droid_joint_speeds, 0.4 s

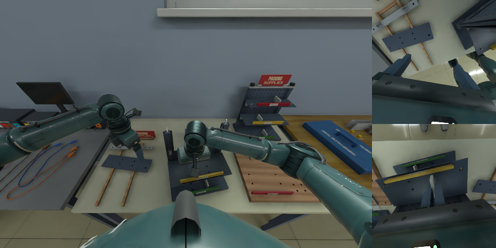R joints 58 20 -76 107 60 -99 -111, 378 -26 164, 4 1 -100, -20 98 0, 6. L joints 66 52 -70 113 77 -97 20, 418 219 225, 0 0 -100, -61 -79 0, 110. Torso joints 495. Base. Head 0 42. Camera 113 0 642, 74 0 -67, 0 -100 0

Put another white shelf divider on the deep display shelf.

[-0.06, -0.02, -0.08, -0.10, -0.10, 0.10, -0.04, 1.00, 0.00, 0.00, 0.00, 0.00, 0.00, 0.00, 0.00, 0.00, 0.000, 0.000, 0.000, 0.000, 0.00, 0.00]
